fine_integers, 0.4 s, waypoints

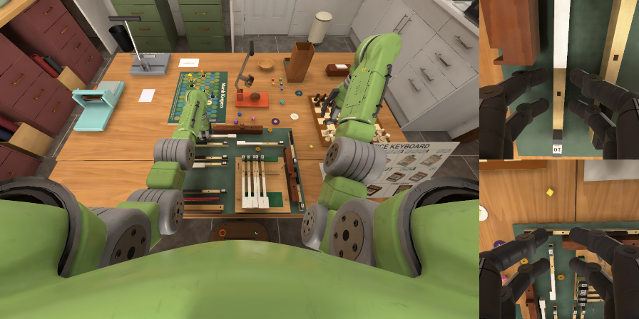R 543 -365 1061, 0 0 -100, -100 0 0, 21, tips 18 -18 146, 18 18 147, -18 18 147, -18 -18 147. L 627 185 824, 0 0 -100, -100 0 0, 20, tips 18 18 146, 18 -18 147, -18 -19 146, -18 18 146. Base. Head 0 63. Camera 98 -1 1565, 45 0 -89, 0 -100 0
54251,-36462,106135,-22193,22208,14,2059,1842,-1818,14632,1842,1841,14672,-1842,1842,14672,-1842,-1842,14674,62682,18488,82395,-22175,22248,95,2004,1821,1794,14632,1842,-1810,14677,-1842,-1850,14617,-1842,1840,14632,0,0,0,-4,11012

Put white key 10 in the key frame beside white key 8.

54238,-36475,106131,-22239,22243,-27,2110,1842,-1827,14634,1842,1872,14681,-1842,1873,14682,-1842,-1873,14683,62671,18442,81858,-22110,22200,90,1735,1821,1594,14632,1842,-1510,14677,-1842,-1650,14617,-1842,1640,14632,35,-51,0,-1,10983
